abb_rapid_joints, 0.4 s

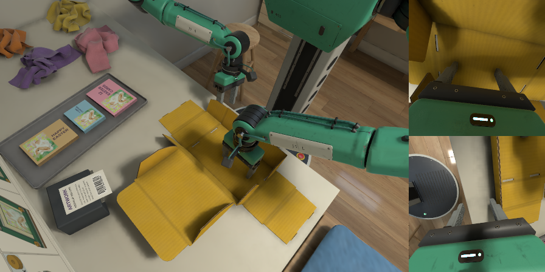R joints 60 35 -102 134 36 -80 14, 346 -62 28, 24 18 -95, 97 -1 24, 62. L joints 86 31 -118 109 75 -63 81, 490 122 15, 1 0 -100, -1 -100 0, 89. Torso joints 669. Base. Camera 842 288 710, -42 -37 -83, -71 70 5
T_ROB_R: MoveAbsJ [60.3,35.1,-102.4,134.4,35.7,-80.1,14.0], vmax, fine, tool0;
T_ROB_R: g_MoveTo 61.5;
T_ROB_L: MoveAbsJ [86.3,31.3,-118.2,108.8,75.3,-62.7,81.5], vmax, fine, tool0;
T_ROB_L: g_MoveTo 89.2;
Set_torso [669.2];
Set_base [0.0,0.0,0.0];

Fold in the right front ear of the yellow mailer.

T_ROB_R: MoveAbsJ [63.8,34.3,-100.7,130.9,37.2,-78.7,11.4], vmax, fine, tool0;
T_ROB_R: g_MoveTo 61.6;
T_ROB_L: MoveAbsJ [85.5,31.1,-118.6,108.1,74.6,-62.1,81.4], vmax, fine, tool0;
T_ROB_L: g_MoveTo 89.6;
Set_base [0.0,-0.1,0.0];
